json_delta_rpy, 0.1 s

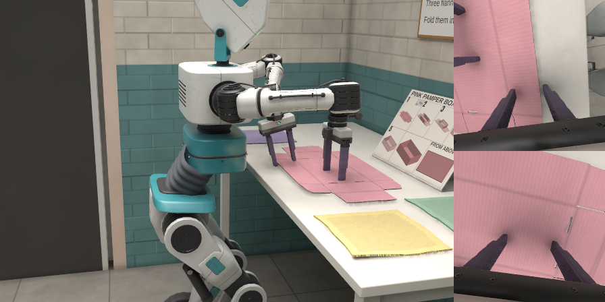R 445 -108 15, 0 0 -100, 5 -100 0, 100. L 315 40 22, 24 -1 -97, -97 2 -24, 62. Base. Camera -284 -1582 536, 22 94 -27, 97 -23 1

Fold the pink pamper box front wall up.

{"left": {"position": {"x": 2.5, "y": 0.0, "z": 0.0}, "rotation": {"roll": 0.2, "pitch": -0.2, "yaw": 0.0}}}
